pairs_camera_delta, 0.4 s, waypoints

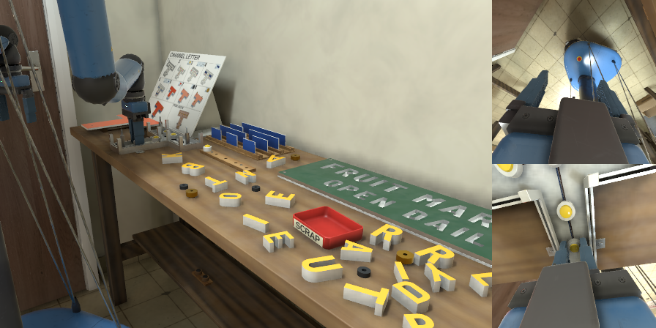R -341 -77 1307, 1 95 31, 58 25 -77, 23. L -678 -138 1235, 1 95 32, 95 10 -31, 94. Base. Camera 360, -1 -95 -32

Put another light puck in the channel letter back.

R: position x=+0 y=+12 z=+4 rotation rx=+0.0 ry=+0.0 rz=-0.1 grip=-23 | L: position x=+0 y=+0 z=+0 | base forward=+0 left=+0 turn_left=+0.0
